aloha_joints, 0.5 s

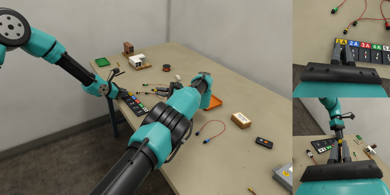R joints 1 81 25 67 98 29, 794 -35 105, -23 97 -1, 69 17 71, 9. L joints -2 54 98 -15 -22 162, 788 171 29, 74 -34 -58, -44 -90 -4, 10. Camera 165 -393 600, 67 45 -59, 54 -84 -4
[-0.033, 0.941, 1.718, -0.258, -0.377, 2.826, 0.11, 0.019, 1.418, 0.429, 1.162, 1.718, 0.515, 0.10]

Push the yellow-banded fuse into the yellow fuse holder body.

[-0.030, 0.951, 1.716, -0.260, -0.390, 2.825, 0.00, 0.019, 1.419, 0.427, 1.162, 1.719, 0.516, 0.00]
